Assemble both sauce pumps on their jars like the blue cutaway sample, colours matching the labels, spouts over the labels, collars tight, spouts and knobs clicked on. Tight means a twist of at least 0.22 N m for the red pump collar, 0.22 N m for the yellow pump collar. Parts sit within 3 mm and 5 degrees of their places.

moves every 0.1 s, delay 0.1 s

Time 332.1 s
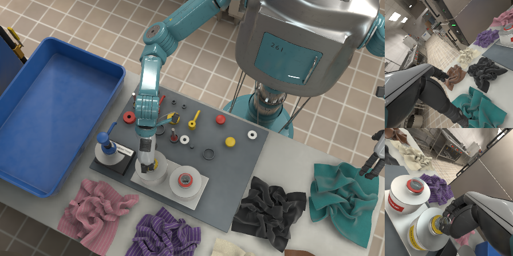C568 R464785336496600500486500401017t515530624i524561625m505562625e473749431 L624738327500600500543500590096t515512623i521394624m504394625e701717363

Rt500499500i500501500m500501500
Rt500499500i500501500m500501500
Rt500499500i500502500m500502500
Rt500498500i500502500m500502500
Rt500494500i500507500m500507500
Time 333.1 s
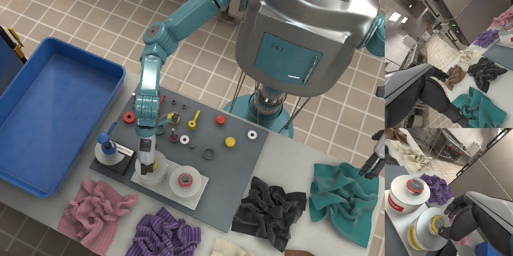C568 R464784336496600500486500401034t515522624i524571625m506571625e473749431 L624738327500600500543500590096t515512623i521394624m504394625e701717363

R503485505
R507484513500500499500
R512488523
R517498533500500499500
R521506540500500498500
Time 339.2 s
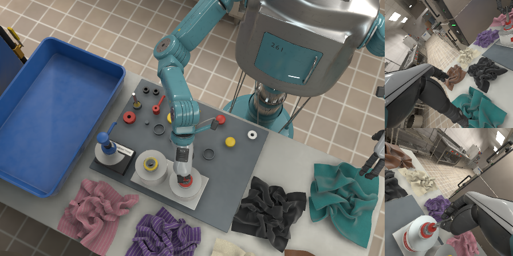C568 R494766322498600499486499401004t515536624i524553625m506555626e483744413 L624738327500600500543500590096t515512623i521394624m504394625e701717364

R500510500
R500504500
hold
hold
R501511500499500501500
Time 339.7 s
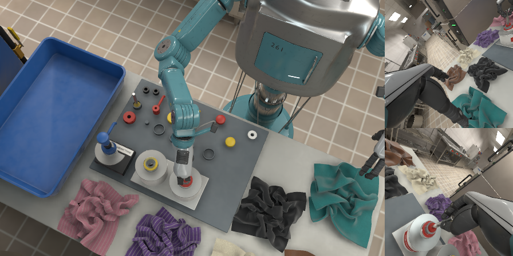C568 R494770322498600499486499401004t515536624i524553625m506555626e483745414 L624738327500600500543500590096t515512623i521394624m504394625e701717364

R501522501
R500526501499500501500
R500520500
R501512500
hold
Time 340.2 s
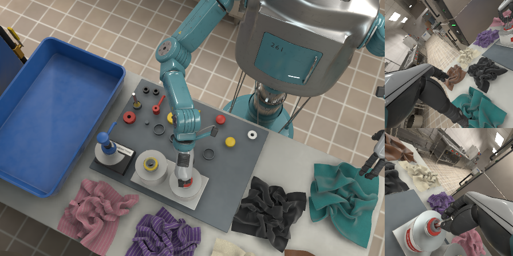C568 R494780322497600497486497401003t515536624i524553625m506555626e484750416 L624738327500600500543500590096t515512623i521394624m504394625e701717364

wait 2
Rt500504499i499499500m500497499
Rt501500500i500500501m500499500
Rt500499500i500501500m500501500
Rt500498500i500502500m500502500
Rt500498500i500503499m500503500
Rt500497500i500503500m500503500
Rt500492500i500511500m500510499
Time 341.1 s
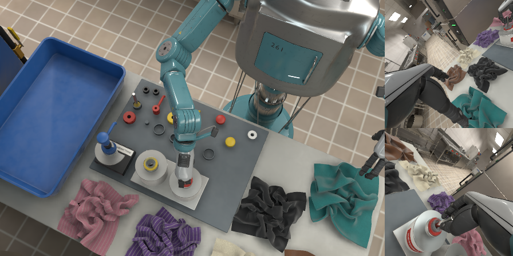C568 R494780322497600498486497401009t516533624i524556625m507558626e484750416 L624738327500600500543500590096t515512623i521394624m504394625e701717364

Rt500492500i500511500m500510499
Rt500495500
hold
hold
hold
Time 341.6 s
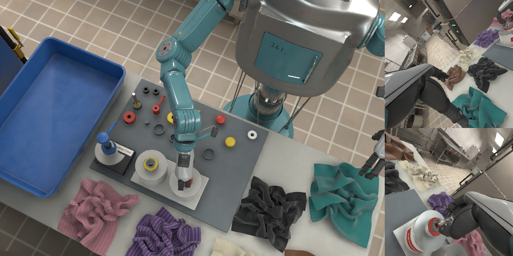C568 R494780322497600498486497401027t516526624i524567625m507568625e484750416 L624738327500600500543500590096t515512623i521394624m504394625e701717364

R500495500
R500484500
R498473503
R496465507
R490470517e485487509
R482483529
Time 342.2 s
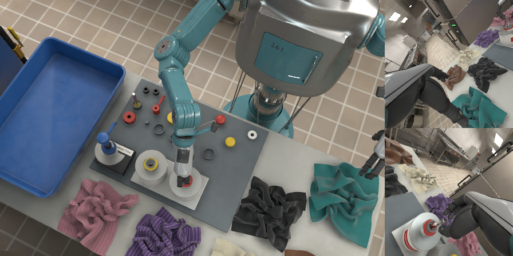C568 R493768324497600497486497401027t516526624i524568625m507568625e481745417 L624738327500600500543500590096t515512623i521394624m504394625e701717364

R476499540
R473508546501500499500
R471512547
R471514547
R472515548502500499500
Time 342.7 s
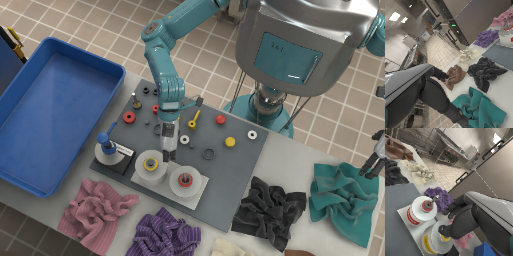C568 R480769346497600497486497401027t516526624i524568625m507568625e469748440 L624738327500600500543500590096t515512623i521394624m504394625e701717364

R472514548
R472514547
R472514547
R472514547501500499500
R471514547
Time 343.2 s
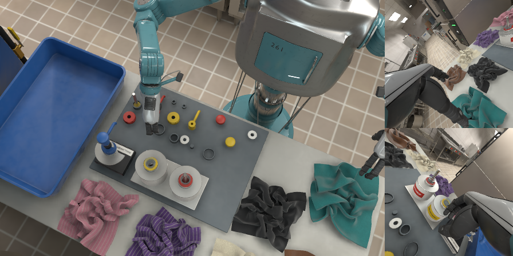C568 R465777371498600499486498401027t516526624i524568625m507568625e463743469 L624738327500600500543500590096t515512623i521394624m504394625e701717364

R471514547501499499500
R472514547
R473514546
R474516544501500499500
R477517536
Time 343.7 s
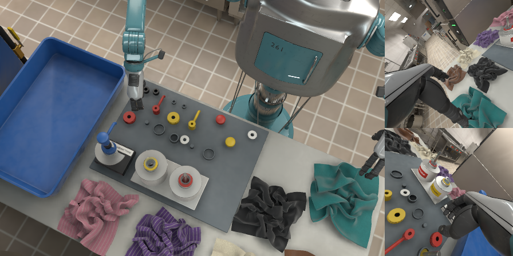C568 R451784396499600500487500401027t516526624i524568625m507568625e463717490 L624738327500600500543500590096t515512623i521394624m504394625e701717364

R484519524
R492516513
hold
R500502501
hold
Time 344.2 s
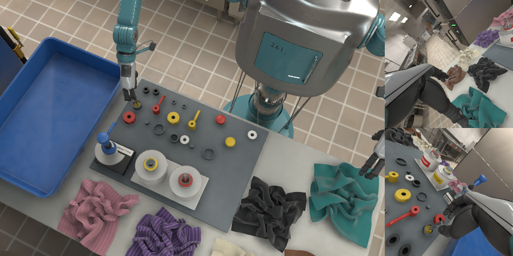C568 R445791405500600500487500401027t516526624i524568625m507568625e464712492 L624738327500600500543500590096t515512623i521394624m504394625e701717364

R500500500
R500503500
R499509500
R500515500
R500519500
R500518500
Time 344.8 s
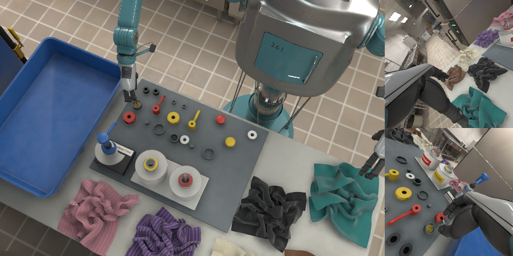C568 R445795405500600500487500401027t516526624i524568625m507568625e464716491 L624738327500600500543500590096t515512623i521394624m504394625e701717364

R499515500
R500510500
R500505500
hold
hold
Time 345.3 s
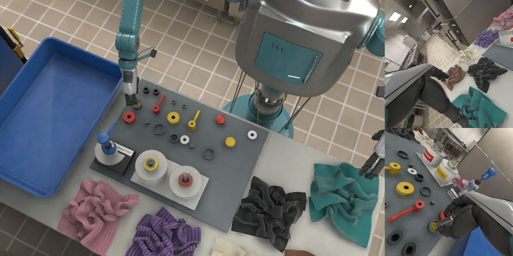C568 R445801405500600500487500401027t516526624i524568625m507568625e463720490 L624738327500600500543500590096t515512623i521394624m504394625e701717364

hold
Rt500506500i500495500m500495500
hold
Rt499506500i500495500m500495500
Rt499504500i500494500m500495500
Rt500504500i500495500m500495500
Rt500504500i500494500m500495500
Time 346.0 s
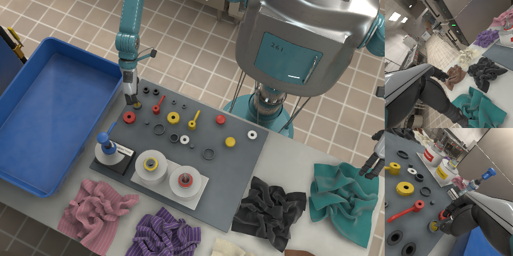C568 R445801405500600500487500401013t515533624i524560626m507561625e463720490 L624738327500600500543500590096t515512623i521394624m504394625e701717364

Rt500505500i499494500m500495500
Rt500505500i499494500m500495500
Rt500501500m500499500
Rt500505498i499498498m500498498
Rt501509497i499497498m499497498
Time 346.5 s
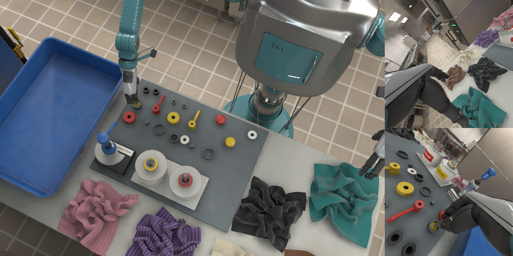C568 R445801405500600500487500401006t515535625i524554626m507557626e463720490 L624738327500600500543500590096t515512623i521394624m504394625e701717364

hold
R500495500t501507498
R501486500
R502476494
R504467486
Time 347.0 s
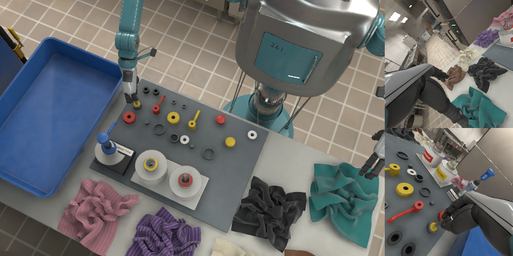C568 R445797405500600500487500401004t515537624i524555625m506557625e464717491 L624738327500600500543500590096t515512623i521394624m504394625e701717364

R507466474
R511471463
R512475456e496548475
R512476453499501500500
R513477452
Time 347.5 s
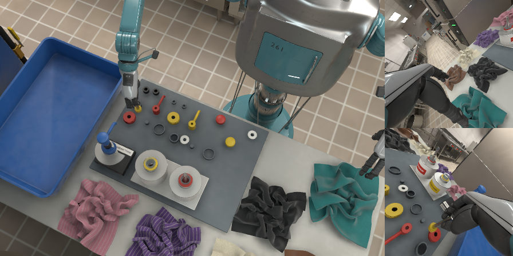C568 R450782388500600500487500401004t515537624i524555625m506557625e462734481 L624738327500600500543500590096t515512623i521394624m504394625e701717364

R514478454
R513477454
R513477454
R514478453
R514478453
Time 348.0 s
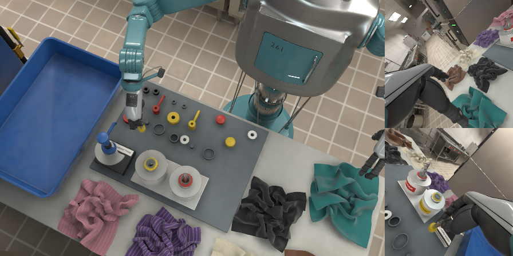C568 R457770363500600500486500401004t515537624i524555625m506557625e464743453 L624738327500600500543500590096t515512623i521394624m504394625e701717364

R514480454
R513484454t500508497i499496498m500496498
R512490459t500509497i499495498m500495498
R509496469
R505501481
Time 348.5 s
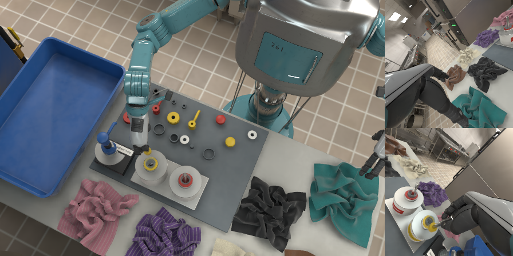C568 R463762340500600500486500401003t515538624i524555625m506557625e470740429 L624738326500600500543500590096t515512623i521394624m504394625e701717364

R502506492t501509497
R500506499
R500504501
hold
R500500500
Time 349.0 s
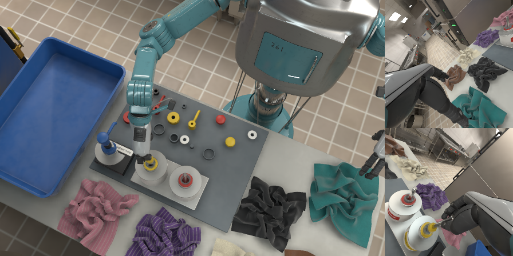C568 R464764337500600500486500401003t515538624i524554625m506557625e471741428 L624738327500600500543500590096t515512623i521394624m504394625e701717364

hold
R500503500
R501507500499500501500
R501512500
R500515500
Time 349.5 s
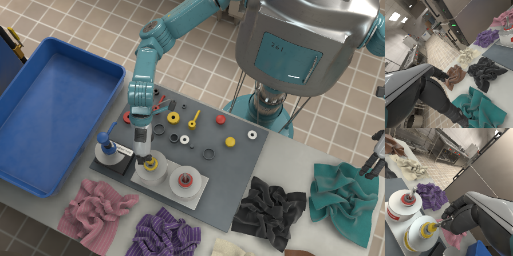C568 R464767337499600499486499401003t515538624i524554625m506557625e471743429 L624738327500600500543500590096t515512623i521394624m504394625e701717364

R500513500
hold
hold
hold
R500511500
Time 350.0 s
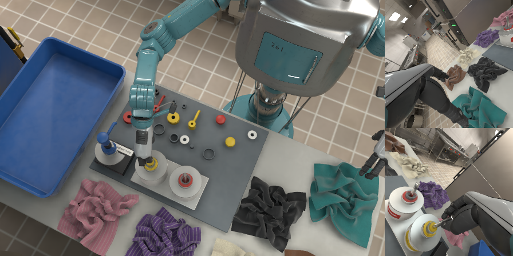C568 R464770337499600499486499401003t515538624i524555625m506557625e472744430 L624738327500600500543500590096t515512623i521394624m504394625e701717364

R500522500
R500525500
R500520500499500501500
R501512500
R500504500
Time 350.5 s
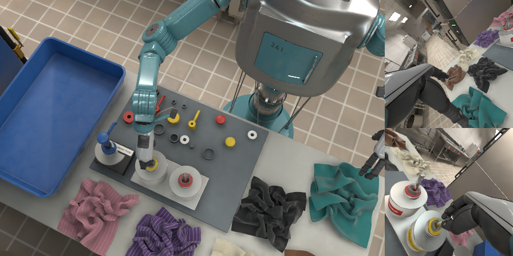C568 R464780337498600498486498401003t515538624i524554625m506557625e473749431 L624738327500600500543500590096t515512623i521394624m504394625e701717364

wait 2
Rt500506498i499497499m500496498
Rt500502499i500499499m500499499
Rt500499500i500501500m500501500
Rt500499500i500502500m500502500
Rt500498500i500502500m500502500
Rt500498500i500503500m500503500
Rt500494500i500507500m500506500
Rt500489500i500512500m500511500
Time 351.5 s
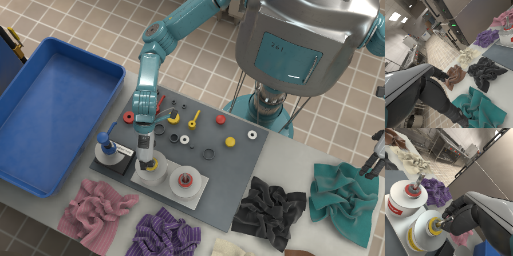C568 R464780337498600498486498401009t514535624i524558625m506560625e473749432 L624738327500600500543500590096t515512623i521394624m504394625e701717364

Rt501485500i500516500m500514500
Rt501486500i500515500m500513500
hold
Rt500495500
hold
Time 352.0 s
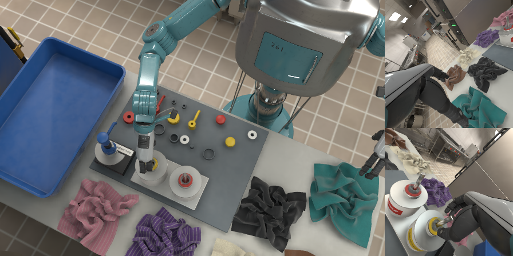C568 R464780337498600498486498401045t515517624i524577625m506577625e473749432 L624738327500600500543500590096t515512623i521394624m504394625e701717364

hold
R500498500
R501490501
R502480502
R505471506
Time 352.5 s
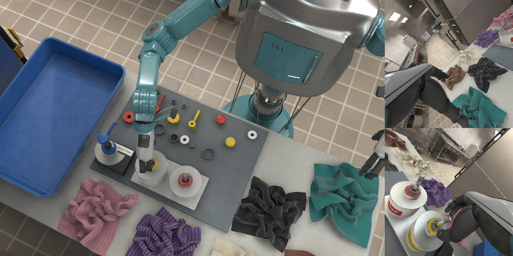C568 R465776337498600498486498401047t515516624i524578625m506577625e472747431 L624738327500600500543500590096t515512623i521394624m504394625e701717364

R510467511
R518478521501500499500e490493514
R525495529
R527517532
R525534530501500499500
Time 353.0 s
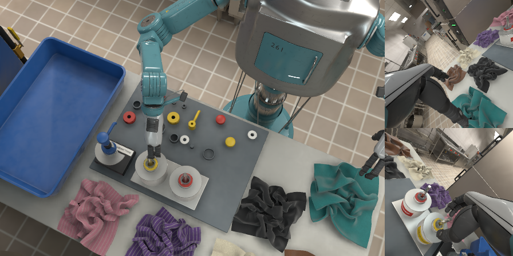C568 R475769348498600498486498401047t515516624i524578625m506577625e468747440 L624738327500600500543500590096t515512623i521394624m504394625e701717364

R524543527
R522546524501500499500
R521547524
R521547524501500499500
R520546523
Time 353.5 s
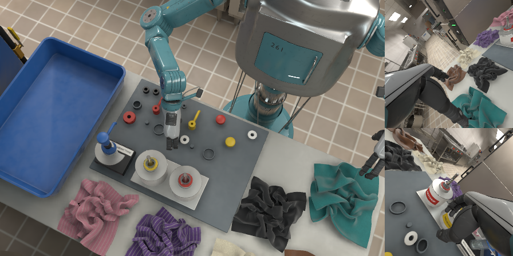C568 R486793362500600500486499401047t515516624i524578625m506577625e469757455 L624738327500600500543500590096t515512623i521394624m504394625e701717364

R518544520
R513537514
R507527509
R503514504
R501505501
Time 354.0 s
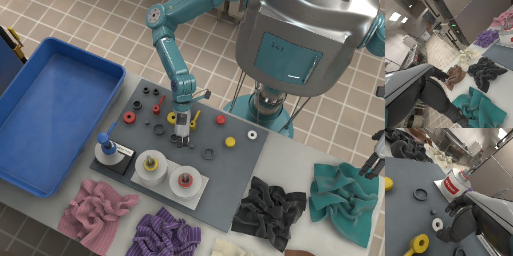C568 R492810368500600500486500401047t515516624i524578625m506577625e472762462 L624738327500600500543500590096t515512623i521394624m504394625e701717364

hold
hold
R500509500499500500500
R500518499498500500500
R501521500
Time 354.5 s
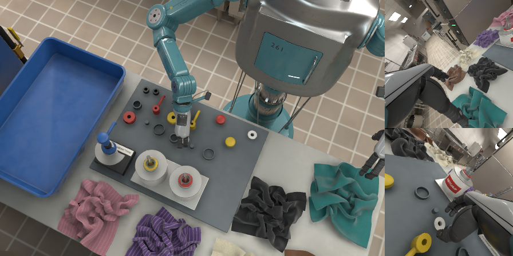C568 R492813368500600499486499401047t515516624i524578625m506577625e473764463 L624738327500600500543500590096t515512623i521394624m504394625e701717364

R500518500
R500511500
hold
hold
Rt500503500i500498500m500497500
R500500500500501500500t500509500i500492500m500492500
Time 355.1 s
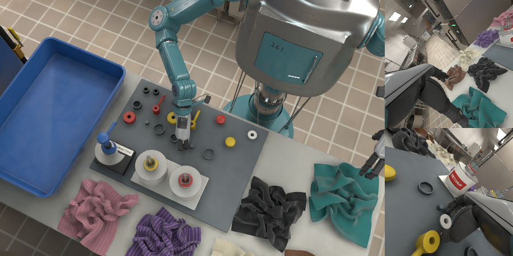C568 R493818368500600498486498401047t515516624i524578625m506577625e475765463 L624738327500600500543500590096t515512623i521394624m504394625e701717364

Rt500512500i500489500m500489500
Rt500502500i500500501m501500500
R500500500t500502500i500501500m501500500
Rt500503500i499500500m500499500
Ri500497500
